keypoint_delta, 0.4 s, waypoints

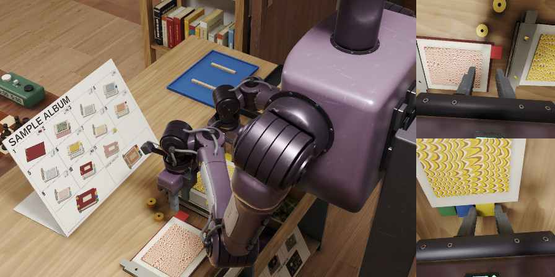R 57 1174 1290, 6 100 7, -83 1 56, 31. L -74 1106 1040, 0 100 0, 56 0 83, 35. Base. Camera 1204, 0 65 76, 100 0 0

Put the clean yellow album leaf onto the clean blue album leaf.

R499500498477500523527499489 L500500500 B500500500
